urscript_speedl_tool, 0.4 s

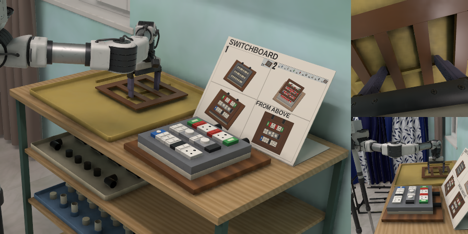R -79 792 1974, -1 100 0, -75 -1 -66, 106. Base. Camera 818, 2 41 91, 100 -5 0

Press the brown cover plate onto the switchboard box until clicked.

speedl(in_tool([0.000, 0.000, -0.003, 0.00, 0.00, 0.00]), a=5)
rq_move(62)
set_base([0.000, 0.000, 0.000])
